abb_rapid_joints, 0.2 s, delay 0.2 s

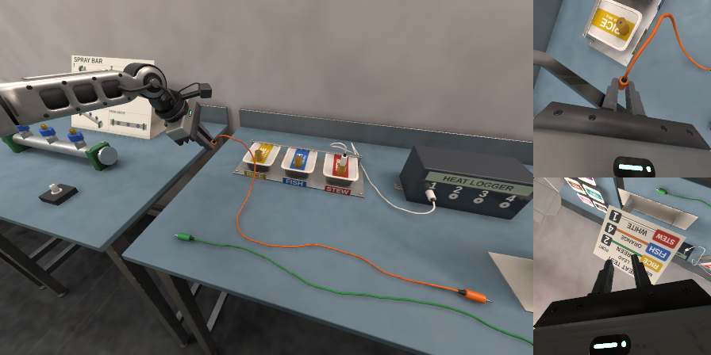R joints -54 35 136 135 -77 94 144, 123 -503 342, 81 -40 -42, 3 75 -66, 32. L joints 103 61 -104 85 -79 56 -55, 576 326 134, 46 -26 -85, -87 -29 -39, 14. Torso joints 415. Base. Head 17 38. Camera 123 25 421, 75 23 -61, 29 -96 0
T_ROB_R: MoveAbsJ [-54.0,34.8,136.0,134.8,-77.3,93.8,143.5], vmax, fine, tool0;
T_ROB_R: g_MoveTo 31.6;
T_ROB_L: MoveAbsJ [102.8,61.2,-103.9,85.0,-79.5,56.2,-54.7], vmax, fine, tool0;
T_ROB_L: g_MoveTo 14.3;
Set_torso [415.1];
Set_base [0.0,0.0,0.0];
Set_head [16.9,37.9];

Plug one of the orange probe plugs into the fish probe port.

T_ROB_L: MoveAbsJ [95.9,52.4,-97.5,76.2,-65.0,53.7,-54.1], vmax, fine, tool0;
T_ROB_L: g_MoveTo 0.4;
